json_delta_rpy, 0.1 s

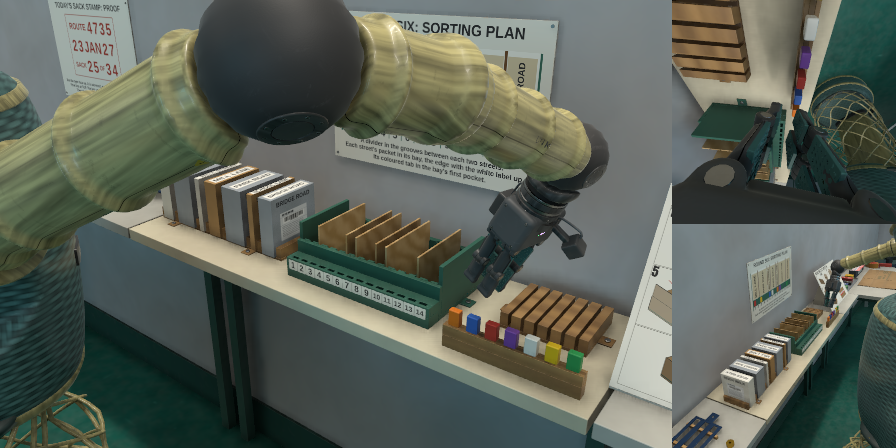R 773 -268 134, -19 41 -89, -94 -33 5, 18. Base. Camera 294 -976 585, 30 87 -40, 94 -33 -3

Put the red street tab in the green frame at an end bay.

{"arm": {"position": {"x": -1.4, "y": -7.4, "z": -2.9}, "rotation": {"roll": 1.1, "pitch": -0.2, "yaw": 3.1}}}
